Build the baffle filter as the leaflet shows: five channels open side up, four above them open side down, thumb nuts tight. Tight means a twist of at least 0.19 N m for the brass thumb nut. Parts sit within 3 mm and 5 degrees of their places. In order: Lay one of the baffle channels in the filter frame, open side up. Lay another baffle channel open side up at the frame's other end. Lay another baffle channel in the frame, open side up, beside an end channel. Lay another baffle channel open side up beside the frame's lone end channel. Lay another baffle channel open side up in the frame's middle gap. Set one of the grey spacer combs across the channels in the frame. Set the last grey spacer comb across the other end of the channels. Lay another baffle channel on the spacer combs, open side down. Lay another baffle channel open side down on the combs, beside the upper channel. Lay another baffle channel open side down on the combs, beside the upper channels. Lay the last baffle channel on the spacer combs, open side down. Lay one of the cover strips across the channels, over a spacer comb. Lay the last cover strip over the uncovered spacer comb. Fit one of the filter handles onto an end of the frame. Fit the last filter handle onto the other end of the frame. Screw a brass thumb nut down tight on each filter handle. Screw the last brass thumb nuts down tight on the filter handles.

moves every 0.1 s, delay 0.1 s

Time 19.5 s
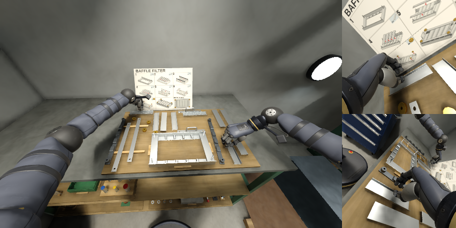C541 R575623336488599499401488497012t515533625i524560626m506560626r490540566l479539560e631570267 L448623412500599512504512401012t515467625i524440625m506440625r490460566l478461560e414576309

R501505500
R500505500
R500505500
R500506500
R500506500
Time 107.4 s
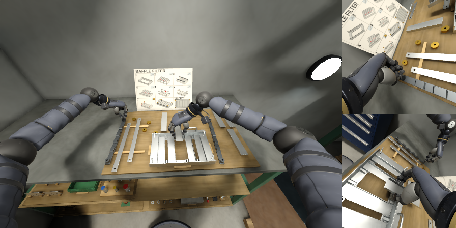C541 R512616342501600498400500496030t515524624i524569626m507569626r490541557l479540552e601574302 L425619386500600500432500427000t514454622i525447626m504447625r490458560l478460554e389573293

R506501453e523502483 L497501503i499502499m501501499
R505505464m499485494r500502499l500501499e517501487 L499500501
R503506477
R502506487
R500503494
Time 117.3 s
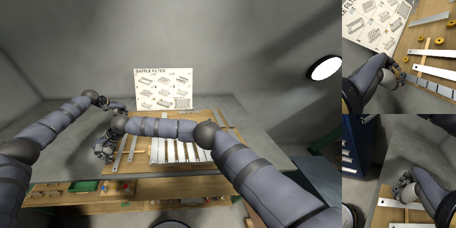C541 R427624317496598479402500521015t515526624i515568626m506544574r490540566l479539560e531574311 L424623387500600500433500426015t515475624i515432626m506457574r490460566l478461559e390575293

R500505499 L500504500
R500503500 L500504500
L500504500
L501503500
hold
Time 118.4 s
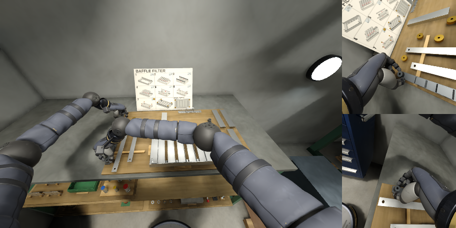C541 R427625317496598479402500521009t515529624i515564626m506544574r490540566l479539560e531575311 L424626387500600500433500426009t515470624i515436626m506457574r490460566l478461559e390576293

Rt500504500i500494500 Lt500496500i500501500
Rt500502499i500496499 Lt500500499i500503499
R501500500t501511497i502489496m500500498r500500498l500500498 Lt500494498i501509497m500500499r500500499
Rt502518493i503482492m500500497r500500497 Lt501487496i503516495m500500497r500500497l501500497
R500499500t502522493i503480492l501500497 L500499500t502480494i504520493
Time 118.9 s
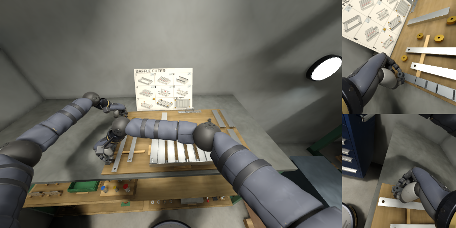C541 R427625317496598479402500521006t515531624i516560625m506544573r490540565l479539558e531575311 L424626387500600500433500426006t515469624i515439625m506456573r490460565l478461559e390576293

R500493500t502522492m500500497r500500497 L500493499i503519493m500500497r500500497
R502486499t502521493m500500497r500500497l501501498 L501486499t502480493m500500497r500500497l501499498e496490498
R515481497501496500500m500500497l500500498 L504480496500496500500t502480493i503521492m500500497r500500497l501499498e492488496
R531479494501491500500i504480492m500500497r500500497l500500498 L508478491500491500500m500500497r500500497l500500498
R545482492500486500500m500500497l500500498 L512482487500486501500m500500497r500500497l500500498
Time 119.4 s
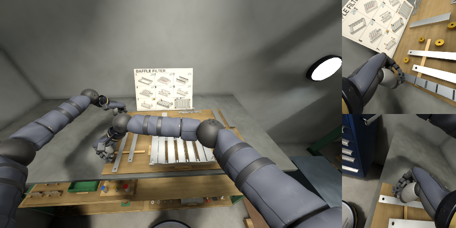C541 R433618316497598480401500515006t515531624i516560625m507544568r490540561l479540555e538572313 L425618385500600500438500422005t516468624i518439626m506456569r490460561l479460555e387572292

R553486492499483500500e545498508 L515487483500483501500m500500497l500500498
R556489492499482500500m500500497r500501497l500501498e547500505 L516489480500482500500i500521491m500500497r500499497l500499498
R557489493500481500500e545501502 L515489479500482499500
R557490494500481499500e544502499 L516489477500482499500m500499497l500499498
R557490495499481499500m500501498r499501499l500501498e541501497 L517489476500482500500r499499499
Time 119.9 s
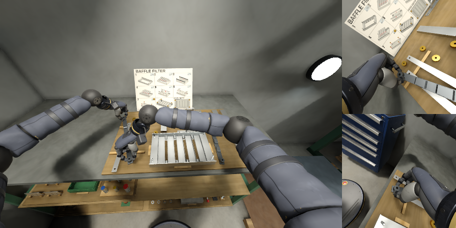C541 R463612312503598481402500483006t516532624i518560625m507544565r491541557l479541552e562573316 L433612374500600500467500406005t515468624i516440625m507456564r491459557l479459552e380569285

R558492497499480499500e538501495 L518492474499481500500
R558495498499479499500e537502493 L519495473499480500500
R558498499499479500500t502521493r500501499e535501492 L521498470499480500500i504520492r500498499l500499500
R558500501499479499500e533500491 L523500468499480500500
R558500502499479499500e530499490 L524500466500479500500
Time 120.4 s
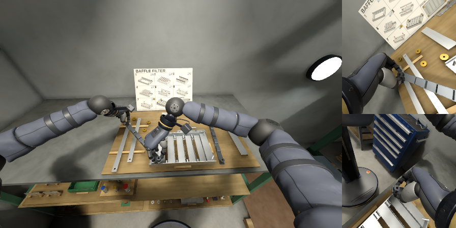C541 R494609311510598483415500448006t516532624i518560625m507545563r490542556l478542551e582573312 L444610359500600500503500400005t516468624i517440626m507455563r490457556l478458551e380569285

R558500503499478499500e527498490 L527500464500479500500
R558500505500477499500e525497490 L530500461499478500500
R557500506500477499500e523497490 L532501459498477500500
R556500507499476499500e521494491 L535500457498477500500e536506532
R554500509499476499500e519488492 L538500456499478500500e543488538
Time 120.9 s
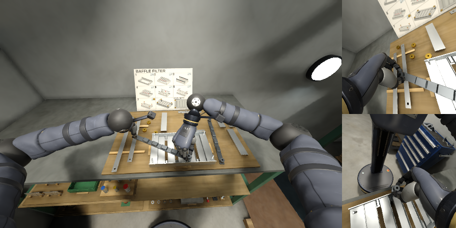C541 R525610314517598489443500418006t516532624i518560625m507545563r490542556l478542551e596571306 L460610337501600500543500410005t516468624i518440626m507455563r490457556l478458551e392573296

R550500509500478499500e518480494 L539500458499479501500e548459542
R544500508500480500500e516475495 L537500461498480501500e553444538
R535502506500483500500e511479496 L530502468498483501500t502480493e551455528
R526505505500487499500e506485498 L523505475499487501500e543475519
R516506504500491499500e503489499 L515506483498491500500e530488510
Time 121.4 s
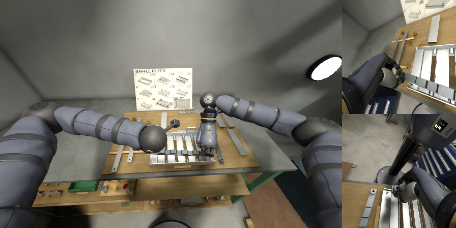C541 R546611318519598495474500404006t516532624i518560625m507545563r490542556l478542551e604561303 L477611319500600501570501429005t517468624i518440626m507455563r490457556l478458551e417553313

R508505502500495499500t503520493r500501500e501492500 L508506490498495500500e519492505
R504503501500498499500e499496501 L503504495
hold
hold
hold
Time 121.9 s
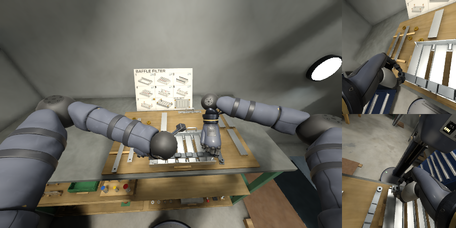C541 R549613319520598496478500402006t516532624i518560625m507545563r490543556l478542551e604559303 L480613316500600500574500432005t517468624i518440626m507455563r490457556l478458551e422551314

R500500500
R500501499e501497500 L499501500t502479492e501495500
R499502499499500500500e500494501 L499502500499500500500e500491500
R500502500e498494501 L499503500e503492499
R500504500e500495501 L499503500e501493500
R500505500 L500504500e503493500
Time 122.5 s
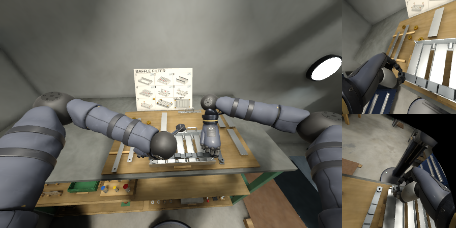C541 R549614319520598495478499402006t516532624i518560625m507545563r490543556l478542551e604557303 L479614316500600499574499432005t518468624i518440626m507455563r490457556l478458551e423548314

R500505500 L500505500e504493500
R500505499 L500505499e504493500
R500505499 L500504499e504493500
R500504500 L500504499e504493500
R500504500 L499505500e503494500
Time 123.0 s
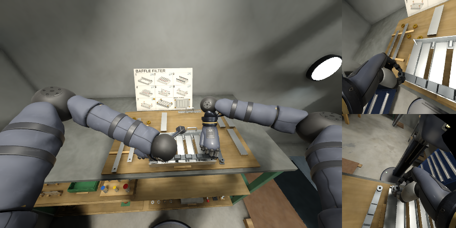C541 R549617319520598495478499402006t516532624i518560625m507545563r490543556l478542551e604558303 L480617316500600499574500432005t517468624i518440626m507455563r490457556l478458551e425544315

R500505500t504521493 L499505500e503494500
R500505500 L500505500e505495500
R500505499 L500505500
R500505499 L499504500
R500505500 L499504499
